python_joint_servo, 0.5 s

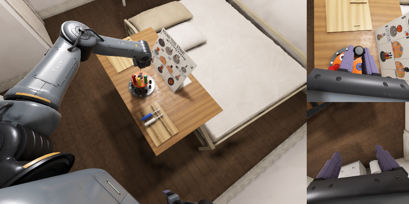R joints 43 49 -120 124 -37 -44 -1, 63 -173 171, -20 15 -97, -60 -80 0, 80. L joints 81 38 -123 67 -52 -33 0, 609 471 274, 36 53 -77, 83 -56 -1, 23. Torso joints 745. Base. Camera 204 34 1012, 29 22 -93, 61 -79 0
right.servo_j([0.757, 0.863, -2.099, 2.156, -0.641, -0.762, -0.016])
right.gripper.move(0.080)
left.servo_j([1.409, 0.657, -2.148, 1.172, -0.900, -0.572, 0.001])
left.gripper.move(0.023)
torso.move(0.745)
base.move(0.000, 0.000, 0.000)

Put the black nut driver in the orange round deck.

left.servo_j([1.309, 0.594, -2.153, 1.042, -0.811, -0.550, -0.030])
left.gripper.move(0.000)
